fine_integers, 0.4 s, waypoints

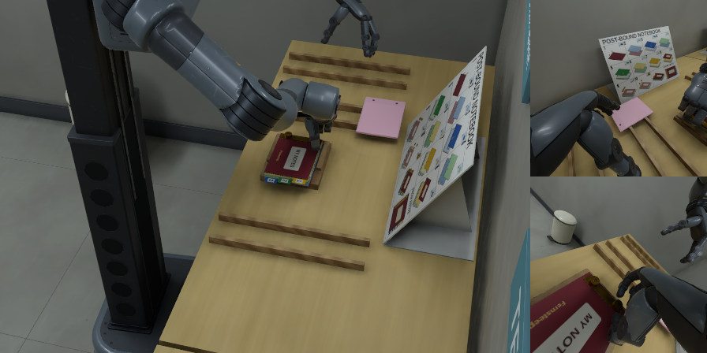R 389 51 44, 2 -1 -100, -11 99 -1, 16, tips 17 24 107, 26 69 109, 6 44 74, -13 40 66. L 436 298 158, -17 -45 -88, -96 27 5, 96, tips 17 12 122, 29 -105 124, 6 -107 125, -18 -107 121. Base. Camera 551 -1443 1288, -14 73 -67, 98 17 -2
38856,5051,4386,-1702,31183,-132,1605,1716,2390,10742,2600,6909,10867,560,4380,7396,-1312,4022,6570,43593,29816,15800,16426,-21322,3568,9600,1724,1201,12174,2897,-10516,12379,560,-10652,12477,-1796,-10659,12081,0,0,0

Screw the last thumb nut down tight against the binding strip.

38633,5238,4523,-11286,29170,-181,1581,1716,2406,10740,2648,6957,10850,560,4402,7457,-1313,3985,6666,43513,29855,15848,16451,-21345,3520,9600,1704,1272,12199,2854,-10491,12394,560,-10732,12434,-1788,-10666,12139,5,-5,-6
